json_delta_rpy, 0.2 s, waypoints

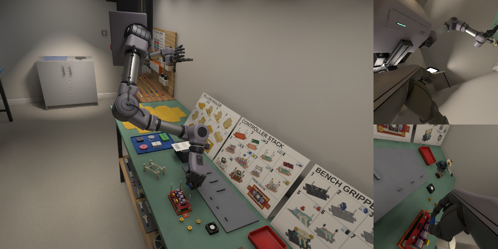R 227 -629 97, -43 -2 -90, 24 -97 -9, 5, tips 15 32 124, 22 61 125, 5 45 63, -12 43 55, -28 40 51. L 358 107 497, 74 -64 18, 66 65 -39, 96, tips 15 12 123, 26 -105 124, 5 -106 125, -16 -106 122, -40 -102 103. Base. Camera 7 -1305 727, 24 87 -44, 97 -23 7

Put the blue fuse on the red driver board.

{"right": {"position": {"x": -5.2, "y": 0.0, "z": -9.5}, "rotation": {"roll": -2.5, "pitch": -4.5, "yaw": -4.9}, "grip": 0.00, "thumb": {"thumb_x": 2.7, "thumb_y": 10.8, "thumb_z": -3.7}, "index": {"index_x": -1.0, "index_y": -11.0, "index_z": -3.6}, "middle": {"middle_x": 0.0, "middle_y": 0.1, "middle_z": 0.0}, "ring": {"ring_x": 0.1, "ring_y": 0.0, "ring_z": -0.1}, "little": {"little_x": 0.2, "little_y": 0.1, "little_z": 0.0}}, "left": {"position": {"x": 0.3, "y": 0.4, "z": 0.2}, "thumb": {"thumb_x": -0.1, "thumb_y": -0.1, "thumb_z": 0.0}, "index": {"index_x": 0.0, "index_y": 0.1, "index_z": 0.0}, "middle": {"middle_x": 0.0, "middle_y": 0.1, "middle_z": 0.0}}, "base": {"forward": -0.1, "left": 0.1, "turn_left": 0.0}}
